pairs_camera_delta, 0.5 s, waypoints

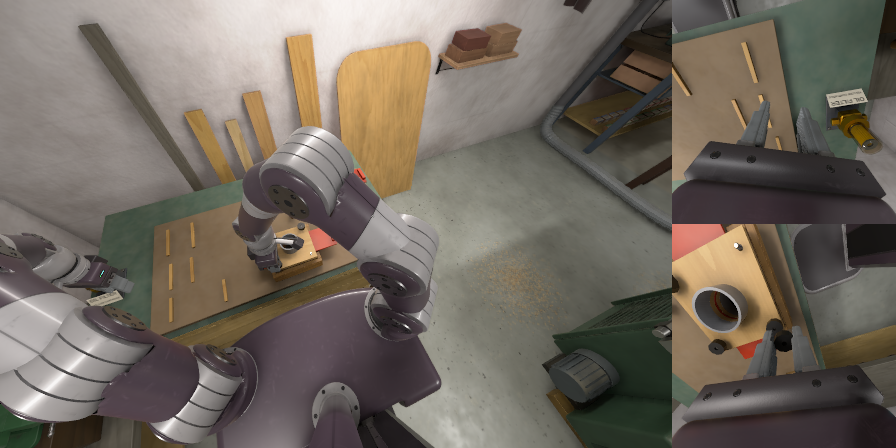R -186 120 676, -2 54 84, 20 83 -52, 25. L -604 175 623, 0 53 85, -100 1 0, 40. Base. Camera 1614, 0 -54 -84

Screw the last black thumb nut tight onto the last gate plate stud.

R: position x=+87 y=-47 z=+27 rotation rx=+0.6 ry=-7.7 rz=-12.9 grip=-25 | L: position x=+0 y=+0 z=+0 | base forward=+0 left=+0 turn_left=+0.0
